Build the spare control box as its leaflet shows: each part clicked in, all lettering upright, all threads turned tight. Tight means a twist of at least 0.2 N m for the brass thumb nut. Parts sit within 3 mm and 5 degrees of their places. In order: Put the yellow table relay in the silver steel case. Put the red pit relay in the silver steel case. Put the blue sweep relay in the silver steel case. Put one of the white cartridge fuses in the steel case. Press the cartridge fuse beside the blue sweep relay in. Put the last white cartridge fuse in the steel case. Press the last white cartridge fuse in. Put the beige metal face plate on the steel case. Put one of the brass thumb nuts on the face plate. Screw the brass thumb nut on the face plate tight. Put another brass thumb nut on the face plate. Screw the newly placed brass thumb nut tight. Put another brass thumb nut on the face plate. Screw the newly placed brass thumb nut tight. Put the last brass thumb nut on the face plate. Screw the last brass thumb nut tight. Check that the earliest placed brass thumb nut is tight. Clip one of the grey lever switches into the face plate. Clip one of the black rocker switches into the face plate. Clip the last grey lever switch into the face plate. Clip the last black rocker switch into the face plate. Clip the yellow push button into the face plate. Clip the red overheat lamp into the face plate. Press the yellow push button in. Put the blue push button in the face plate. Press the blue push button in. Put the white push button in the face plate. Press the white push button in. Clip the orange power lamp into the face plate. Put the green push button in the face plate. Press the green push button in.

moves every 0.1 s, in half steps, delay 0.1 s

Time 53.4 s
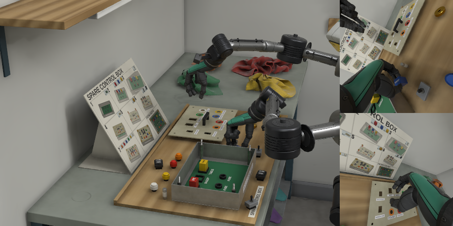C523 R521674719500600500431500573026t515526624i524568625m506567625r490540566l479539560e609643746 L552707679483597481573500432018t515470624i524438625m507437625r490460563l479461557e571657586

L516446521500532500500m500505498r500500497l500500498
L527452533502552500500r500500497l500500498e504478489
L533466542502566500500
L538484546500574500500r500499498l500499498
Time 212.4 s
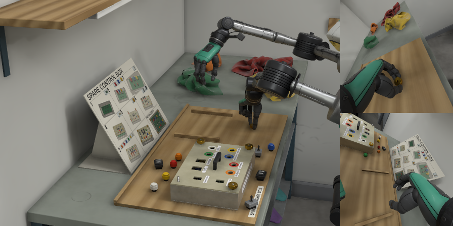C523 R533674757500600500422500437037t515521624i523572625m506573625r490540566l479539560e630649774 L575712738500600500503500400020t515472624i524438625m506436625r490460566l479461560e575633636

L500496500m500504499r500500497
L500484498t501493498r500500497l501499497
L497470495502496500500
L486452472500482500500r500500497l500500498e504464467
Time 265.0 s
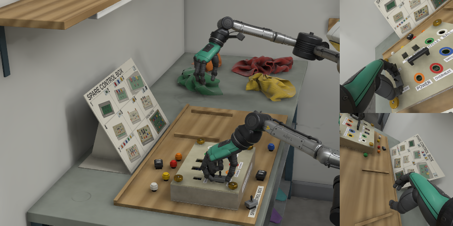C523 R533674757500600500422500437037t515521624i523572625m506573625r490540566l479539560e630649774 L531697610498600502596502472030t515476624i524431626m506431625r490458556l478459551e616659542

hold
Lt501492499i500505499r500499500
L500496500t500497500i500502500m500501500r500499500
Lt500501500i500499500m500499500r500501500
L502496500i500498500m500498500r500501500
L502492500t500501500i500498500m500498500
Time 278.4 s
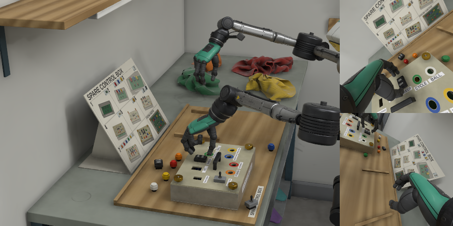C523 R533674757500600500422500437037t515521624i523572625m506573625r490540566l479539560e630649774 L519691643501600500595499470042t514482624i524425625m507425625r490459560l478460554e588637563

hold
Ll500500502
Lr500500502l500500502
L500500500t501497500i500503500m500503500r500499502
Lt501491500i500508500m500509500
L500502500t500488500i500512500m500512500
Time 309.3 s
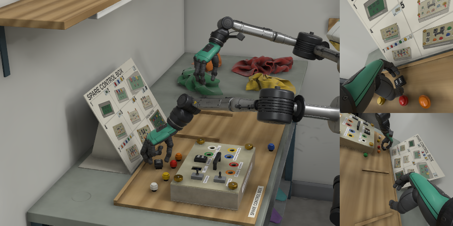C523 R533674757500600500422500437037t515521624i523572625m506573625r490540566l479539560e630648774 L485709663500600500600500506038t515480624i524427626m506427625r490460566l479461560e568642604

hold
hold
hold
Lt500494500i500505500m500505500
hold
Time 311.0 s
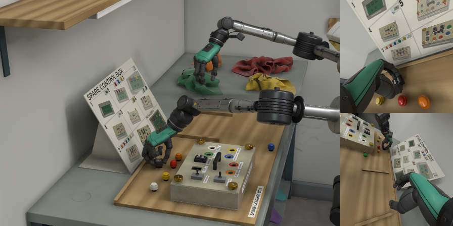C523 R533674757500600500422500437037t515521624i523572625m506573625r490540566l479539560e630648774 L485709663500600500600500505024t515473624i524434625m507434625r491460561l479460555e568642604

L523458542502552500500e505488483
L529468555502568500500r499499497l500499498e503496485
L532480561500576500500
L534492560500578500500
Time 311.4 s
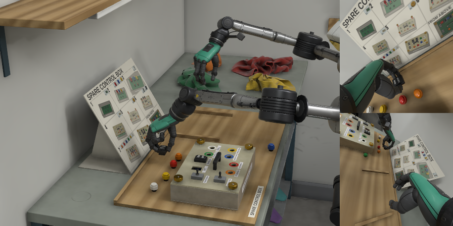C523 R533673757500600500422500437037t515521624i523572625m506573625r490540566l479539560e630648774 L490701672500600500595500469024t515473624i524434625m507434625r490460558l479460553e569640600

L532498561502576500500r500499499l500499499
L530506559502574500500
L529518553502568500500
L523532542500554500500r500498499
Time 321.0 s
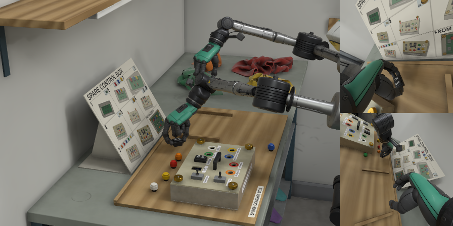C523 R533674757500600500422500437037t515521624i523572625m506573625r490540566l479539560e630648774 L502701689500600500593500537034t515478624i524429625m507429625r491460560l479460554e570641626

Re498500500 L524442406500532498500e513452369
L528460393500536498500e523472359
L531476388500538498500r499499499l500499499e534492355
L530484386502538498500
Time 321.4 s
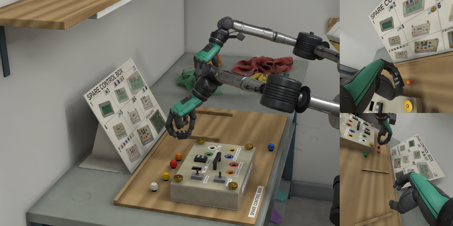C523 R533674757500600500422500437037t515521624i523572625m506573625r490540566l479539560e630648774 L506689670500600500599500516034t515478624i524429625m507429625r491459557l479459552e572631599

L532496386500538498500
L528500386500538498500r500498499
L526510395500534498500
L523518412500530500500
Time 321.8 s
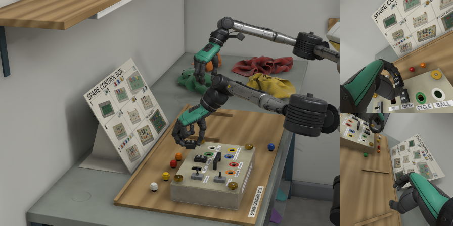C523 R533674757500600500422500437037t515521624i523572625m506573625r490540566l479539560e630648774 L512687646500600500599500487034t515478624i524429625m507429625r490458556l478458551e583636570

L517520440500522500500
L508522468500510498500e524514475
L504518489500504498500e509502492
hold
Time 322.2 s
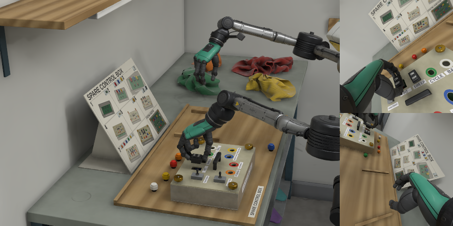C523 R533673757500600500422500437037t515521624i523572625m506573625r490540566l479539560e630648774 L515691631500600500596500471034t515478624i524429625m507429625r490457556l478458551e592643557

hold
L500498500
hold
hold
L500504498502498500500
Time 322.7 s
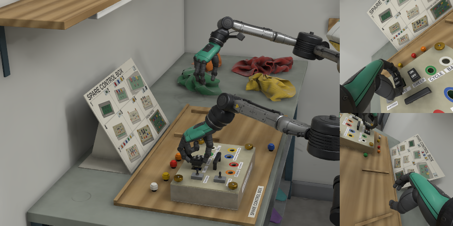C523 R533674757500600500422500437037t515521624i523572625m506573625r490540566l479539560e630648774 L516692631500600500595500470034t515478624i524429625m507429625r490457556l478458551e592643557

L497508496504498501500
L497510496
L500510498
L502508500
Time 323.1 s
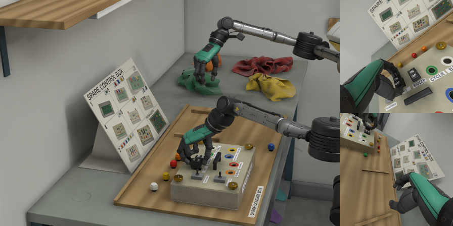C523 R533674757500600500422500437037t515521624i523572625m506573625r490540566l479539560e630648774 L515694631500600502596501471034t515478624i524429625m507429625r490457556l478458551e593644556

L500506500
L500506500
L500508500
L502506500
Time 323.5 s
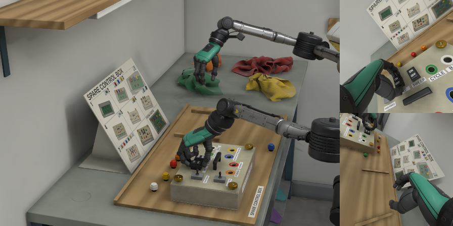C523 R533674757500600500422500437037t515521624i523572625m506573625r490540566l479539560e630648774 L515696631500600502596501471034t515478624i524429625m507429625r490457556l478458551e593644556

L500504500
L500502500
hold
hold
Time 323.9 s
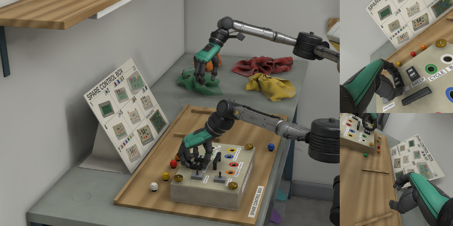C523 R533674757500600500422500437037t515521624i523572625m506573625r490540566l479539560e630648774 L515697631500600502596501471034t515478624i524429625m507429625r490457556l478458551e592645556

Lt501494499i500503499m500502499
L500496500t500501500i500501500m500501500
Li500499500m500499500
L500494500t500501500i500498500m500498500
L502490500t500501500i500497500m500497500
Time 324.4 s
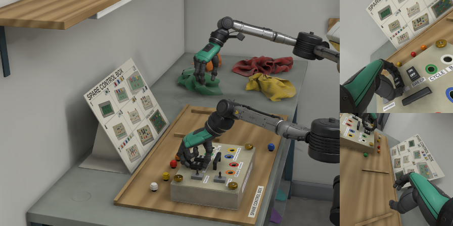C523 R533674757500600500422500437037t515521624i523572625m506573625r490540566l479539560e630648774 L515697631500600502596501471037t514480624i524428625m507428625r490457556l478458551e592645556

L502484500t500503500i500497500m500497500
L500478500t500502500r500501501l500501501
L500476500498498500500r500503503l500501504
L502482500498500498500r500502506l500501503
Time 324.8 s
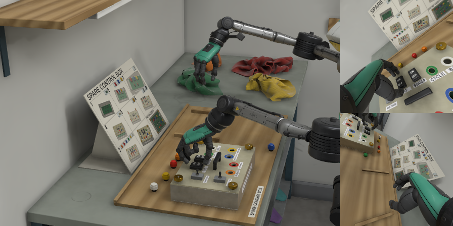C523 R533674757500600500422500437037t515521624i523572625m506573625r490540566l479539560e630648774 L515693631500600502596501471042t514482624i524425625m507425625r490458557l478459552e593644556

L502490500498500498500l501501506
Lr500500503l501501504
L500498500r500500502l501501504
Lr500500502
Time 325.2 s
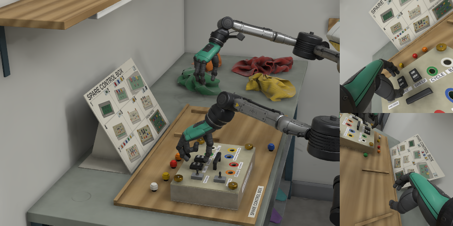C523 R533674757500600500422500437037t515521624i523572625m506573625r490540566l479539560e630648774 L515691631500600500596500472042t514482624i524425625m507425625r490460563l479461559e592643557

Lr500500502
Lt501497500i500503500m500503500r500500503
L500500502t501491500i500509500m500508500
Lt500488500i500512500m500512500
L500502500t500489500i500512500m500512500
L500502500t500490500i500506500
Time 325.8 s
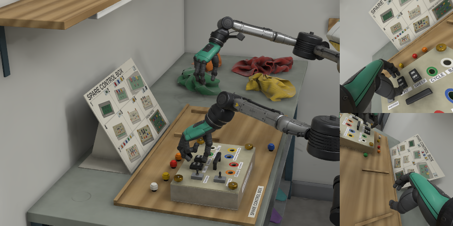C523 R533674757500600500422500437037t515521624i523572625m506573625r490540566l479539560e630648774 L515691631500600500596500472027t515474624i524433626m507432625r490460566l479461559e592643557

Lt500497500i500505500m500505500
L500500500t500496500m500503500
L500502500t501493498i499505499m499504499r500500499
Lt500498500i499501500m500501500r499500500
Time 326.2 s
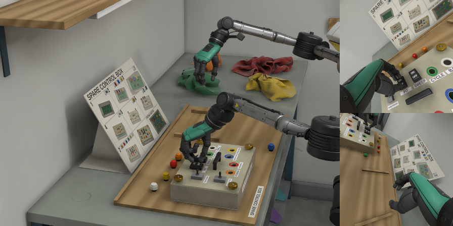C523 R533674757500600500422500437037t515521624i523572625m506573625r490540566l479539560e630648774 L515692631500600500596500472011t515466625i524441626m507441625r490460566l479461559e592643557

L502502500
Li500499500
L500502500
L500502500r501500500
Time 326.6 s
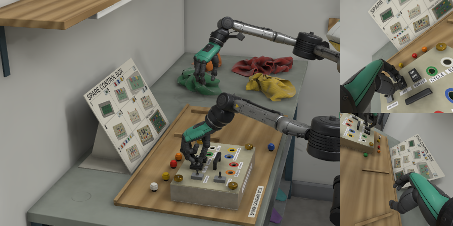C523 R533674757500600500422500437037t515521624i523572625m506573625r490540566l479539560e630648774 L515692631500600500596500472007t515464624i523442625m507442625r489460566l479461560e592644557

hold
L502502500
L502510500
L502520500
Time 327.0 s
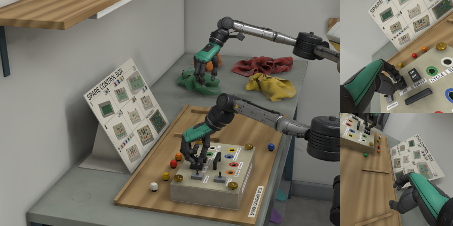C523 R533674757500600500422500437037t515521624i523572625m506573625r490540566l479539560e630648774 L515693631500600500596500472007t515464625i523442625m507442625r490460566l479461560e592644557

L500526500
L502536500
L502540498
L497544496m499500500
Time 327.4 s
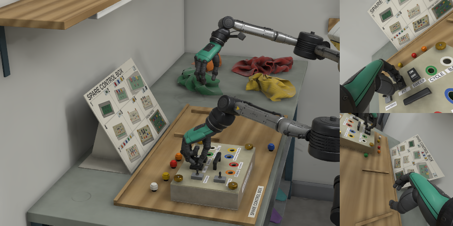C523 R534673757500600500422500437037t515521624i523572625m506573625r490540566l479539560e630648774 L516694631499600501596501472006t514463624i523442625m507442625r490460566l479461560e592644557

L497544496
L497542496t502501501
L497528496i501499501m500500501
L497510496t503502501e504494499
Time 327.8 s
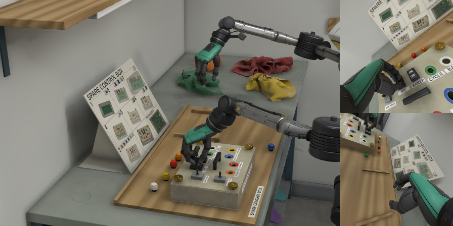C523 R534673757500600500422500437037t515521624i523572625m506573625r490540566l479539560e630648774 L516694631499600501596501472006t513463624i523442625m506442625r490460566l479461560e592644557

L497494496t503502501
L498482498
L500480500
L502488500t499499500
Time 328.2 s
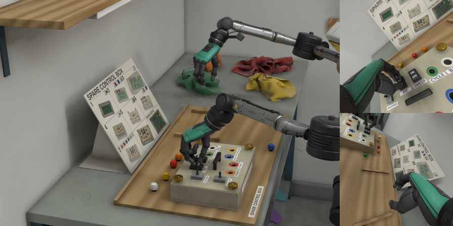C523 R533674757500600500422500437037t515521624i523572625m506573625r490540566l479539560e630648774 L515692631500600501596500472008t516465625i524442626m506442626r490460566l479461560e592643557

hold
Li499501499m500500499
hold
hold
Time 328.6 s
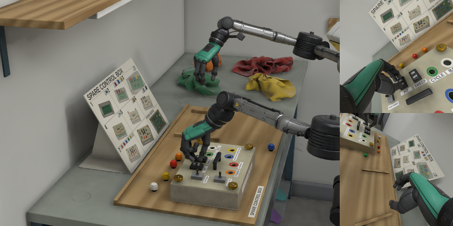C523 R533673757500600500422500437037t515521624i523572625m506573625r490540566l479539560e630648774 L515691631500600500596500472007t515464625i524442625m506443625r490460566l479461560e592643557

L493492504500506500500t500505499i500495500m500495500
L479486508500514500500t500510499i500489500m500489500
L453490518500532500500t500513500i500487501m500487501
L428500527500548500500i500491500m500491500
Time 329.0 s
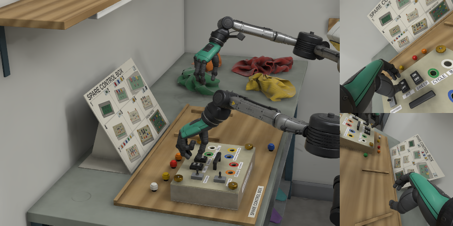C523 R533673757500600500422500437037t515521624i523572625m506573625r490540566l479539560e630648774 L512689632500600500593500464021t515471624i523435625m506435625r490460566l479461560e591642558

L415520533500556500500
L415538533500556502500
L437554523500542502500e456526556
L466560513502524502500e472522536
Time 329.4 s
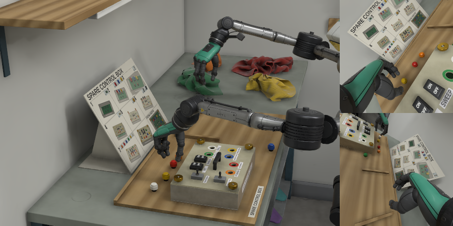C523 R533674757500600500422500437037t515521624i523572625m506573625r490540566l479539560e630648774 L495695639501600500572499431034t515478624i523429625m506429625r490460566l479461560e580643571

L487548505502510502500
L498530500
L502514500
hold
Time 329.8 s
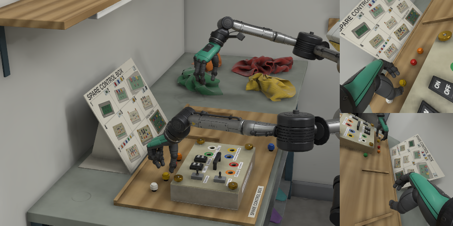C523 R533673757500600500422500437037t515521624i523572625m506573625r490540566l479539560e630648774 L492704640500600500567500426034t515478625i523429625m506429625r490460566l479461560e576647576

hold
hold
L500508498
L500518498
L500526500
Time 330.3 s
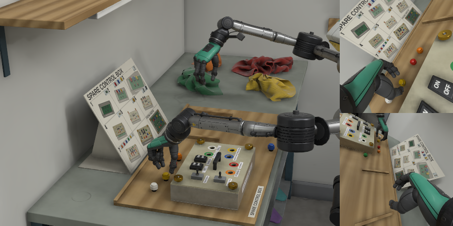C523 R533674757500600500422500437037t515521624i523572625m506573625r490540566l479539560e630648774 L492704640500600500567500426034t515478625i523429625m506429625r490460566l479461560e576648576

L502526500
L502522500
L500514500
hold
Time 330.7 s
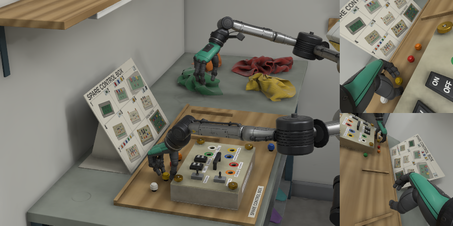C523 R533674757500600500422500437037t515521624i523572625m506573625r490540566l479539560e630648774 L492710640500600500567500426034t515478625i523429625m506429625r490460566l479461560e576650576

hold
hold
Lt500493500i500504500m500504500
hold
Lt500494500i500504500m500504500
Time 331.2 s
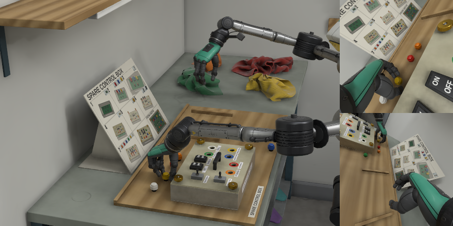C523 R533674757500600500422500437037t515521624i523572625m506573625r490540566l479539560e630648774 L492711640500600500567500426029t515474625i523431625m506431625r490460566l479461560e576650576

Lt500495500i500504500m500504500
Lt500496500i500504500m500504500
Lt500496500i500504500m500504500
Lt500500499i500499500m500502500
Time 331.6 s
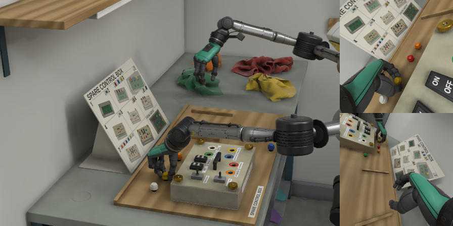C523 R533674757500600500422500437037t515521624i523572625m506573625r490540566l479539560e630648774 L492711640500600500567500426020t515469625i524435625m506435625r490460566l479461560e576650576

Lt500495498i500501499
Lt501490497i500503499m500502499r500500497l500500498
Lt501487497i499505499m500504498
L502492500t501489497i499505499m500505498r500500497l501500497
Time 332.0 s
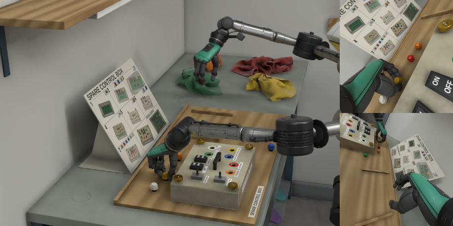C523 R533674757500600500422500437037t515521624i523572625m506573625r490540566l479539560e630648774 L492711640500600500567500426018t516468624i524435625m506435625r491460565l479461558e576650576

L502480500i499506499r500500497
L505458503l501499497
L513430506r500500497
L535418513t500491497i499506498r499500497l500500498e518462480
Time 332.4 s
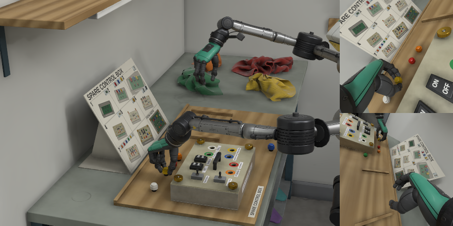C523 R533674757500600500422500437037t515521624i523572625m506573625r490540566l479539560e630648774 L493704641500600500567500426017t516467624i524435626m506435625r491460561l479460555e576649575

L564422524l500500498
L584438534r500499497l500500498
L597456538
L604474541m500505498l500499498
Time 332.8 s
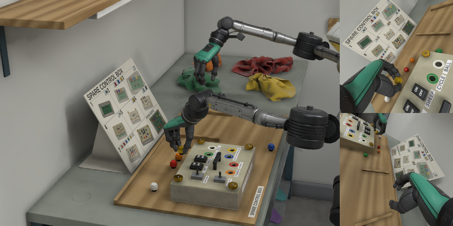C523 R533674757500600500422500437037t515521624i523572625m506573625r490540566l479539560e630648774 L507689646499600500567501426017t515468624i523436625m506436625r490460558l479460553e582642569

L606486542
L606494542500502498500r499499499e522488479
L606500540
L597508536
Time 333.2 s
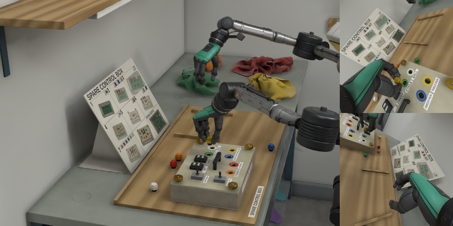C523 R533674757500600500422500437037t515521624i523572625m506573625r490540566l479539560e630648774 L530687655499600500567500425017t515468624i523436625m506436625r490459556l479459551e587640563

L580518531r500498499l500499500
L555522522
L529524511
L511518504
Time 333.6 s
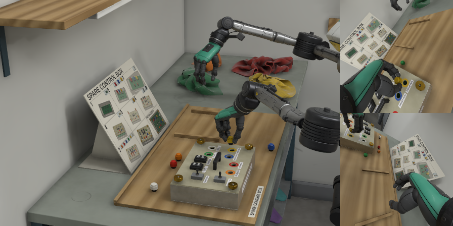C523 R533674757500600500422500437037t515521624i523572625m506573625r490540566l479539560e630648774 L545691660500600500567500426017t515468624i523436625m506436625r490457556l478458551e589640561

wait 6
L500498500
hold
Lt502490498
hold
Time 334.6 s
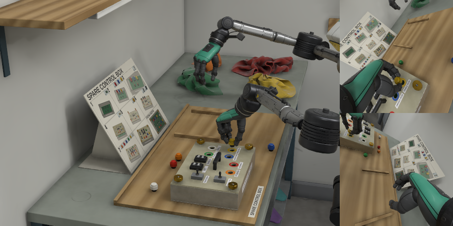C523 R533674757500600500422500437037t515521624i523572625m506573625r490540566l479539560e630648774 L546692661500600500567500425017t515468624i523436625m506436625r490457556l478458551e588640561

L500500500
L502504500503500504500
L504508497505500507500
L504510497504500507500
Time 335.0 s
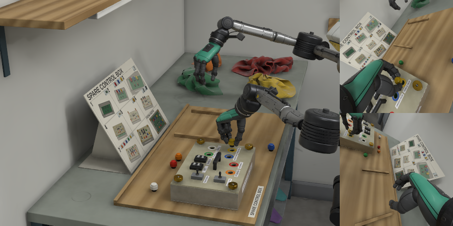C523 R533674757500600500422500437037t515521624i523572625m506573625r490540566l479539560e630648774 L546693661499600501567501425017t516468624i523436625m506436625r490457556l478458551e589641561

L502510500
L500508500
L500508500
L500508500
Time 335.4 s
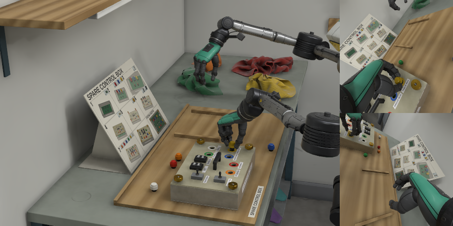C523 R533674757500600500422500437037t515521624i523572625m506573625r490540566l479539560e630648774 L546695660496600502567504425017t516468624i523436625m506436625r490457556l478458551e589642560

L502508500
L502508500
L502506500
L500502500
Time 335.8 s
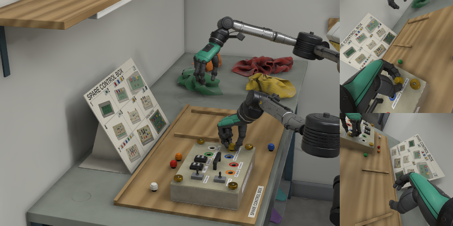C523 R533674757500600500422500437037t515521624i523572625m506573625r490540566l479539560e630648774 L546697660496600502567504425017t516468624i523436625m506436625r490457556l478458551e589643560

hold
hold
Lt500492498i500504499m500504499
L500498500t500497500i500501500m500501500
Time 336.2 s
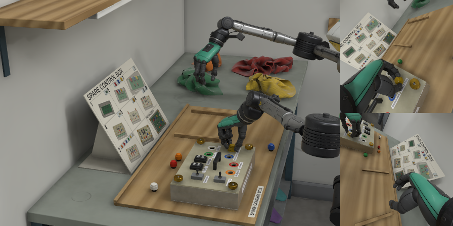C523 R533674757500600500422500437037t515521624i523572625m506573625r490540566l479539560e630648774 L546697660496600502567504425017t516468624i523436625m506436625r490457556l478458551e589643560

L500496500t500501500i500499500m500499500
L500494500t500501500i500498500m500499500
L500490500t500502500i500498500m500498500
L502484500t500502500i500498500m500497500
